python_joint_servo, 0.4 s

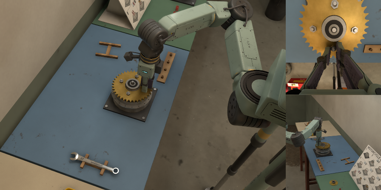R joints 67 103 -72 129 -69 96 55, 576 -2 107, 0 -1 -100, 16 -99 1, 13. Torso joints 619. Base. Camera 337 621 903, 23 -57 -79, -89 -46 8
arm.servo_j([1.172, 1.793, -1.263, 2.246, -1.209, 1.669, 0.966])
arm.gripper.move(0.013)
torso.move(0.619)
base.move(0.000, 0.000, 0.000)

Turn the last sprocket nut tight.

arm.servo_j([1.193, 1.896, -1.310, 2.243, -1.158, 1.566, 1.789])
arm.gripper.move(0.009)
